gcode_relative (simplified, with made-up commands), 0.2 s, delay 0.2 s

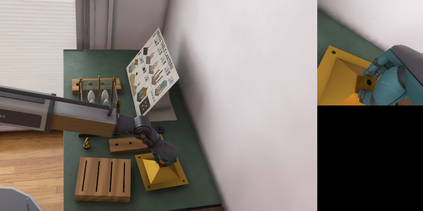R 784 -225 866, 0 0 -100, 91 -41 0, 24, tips 15 25 122, 24 65 123, 6 64 123, -8 29 68, -17 30 59. Base. Camera 309 -894 1906, 38 64 -67, 91 -39 15

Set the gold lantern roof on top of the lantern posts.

G91 G1 X-15.5 Y33.2 Z38.9 A-0.1 B-0.1 C-0.5 S9.8
M100 (little) -0.6 0.7 -1.0
